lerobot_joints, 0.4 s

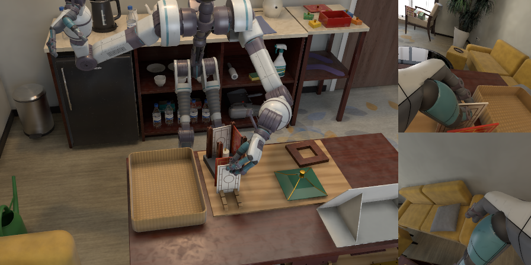R joints 9 59 85 129 71 -108 100, 394 -653 1257, 75 33 -58, 18 -94 -29, 119, tips 21 -14 152, 30 130 154, 6 130 155. L joints 77 17 -32 81 53 -57 46, 927 -33 933, 0 -75 -66, -100 0 0, 2, tips 22 -46 154, 34 -67 155, 9 -68 155. Torso joints 402. Base. Camera 2075 -375 2015, -78 14 -61, 17 99 1
{"right_j1.pos": 8.5, "right_j2.pos": 59.3, "right_j3.pos": 85.2, "right_j4.pos": 128.8, "right_j5.pos": 71.4, "right_j6.pos": -108.4, "right_j7.pos": 99.7, "right_grip.pos": 100, "right_thumb_x.pos": 21.3, "right_thumb_y.pos": -13.6, "right_thumb_z.pos": 151.9, "right_index_x.pos": 29.9, "right_index_y.pos": 129.6, "right_index_z.pos": 153.6, "right_middle_x.pos": 5.7, "right_middle_y.pos": 130.3, "right_middle_z.pos": 154.5, "left_j1.pos": 77.3, "left_j2.pos": 17.3, "left_j3.pos": -32.5, "left_j4.pos": 80.6, "left_j5.pos": 53.3, "left_j6.pos": -57.1, "left_j7.pos": 46.0, "left_grip.pos": 1, "left_thumb_x.pos": 21.7, "left_thumb_y.pos": -45.8, "left_thumb_z.pos": 153.5, "left_index_x.pos": 34.3, "left_index_y.pos": -67.1, "left_index_z.pos": 155.3, "left_middle_x.pos": 9.0, "left_middle_y.pos": -68.2, "left_middle_z.pos": 154.6, "t1.pos": 402.2, "forward.pos": 0.0, "left.pos": 0.0, "turn_left.pos": 0.0}

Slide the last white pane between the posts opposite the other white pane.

{"right_j1.pos": 8.6, "right_j2.pos": 59.2, "right_j3.pos": 85.3, "right_j4.pos": 128.8, "right_j5.pos": 71.5, "right_j6.pos": -108.4, "right_j7.pos": 99.7, "right_grip.pos": 100, "right_thumb_x.pos": 21.2, "right_thumb_y.pos": -13.5, "right_thumb_z.pos": 151.9, "right_index_x.pos": 30.0, "right_index_y.pos": 129.5, "right_index_z.pos": 153.6, "right_middle_x.pos": 5.7, "right_middle_y.pos": 130.2, "right_middle_z.pos": 154.5, "left_j1.pos": 78.4, "left_j2.pos": 17.4, "left_j3.pos": -32.2, "left_j4.pos": 81.5, "left_j5.pos": 53.3, "left_j6.pos": -58.8, "left_j7.pos": 47.1, "left_grip.pos": 0, "left_thumb_x.pos": 23.5, "left_thumb_y.pos": -65.8, "left_thumb_z.pos": 146.0, "left_index_x.pos": 31.3, "left_index_y.pos": -56.1, "left_index_z.pos": 150.4, "left_middle_x.pos": 8.1, "left_middle_y.pos": -59.3, "left_middle_z.pos": 149.8, "t1.pos": 402.3, "forward.pos": -0.1, "left.pos": 0.0, "turn_left.pos": 0.0}
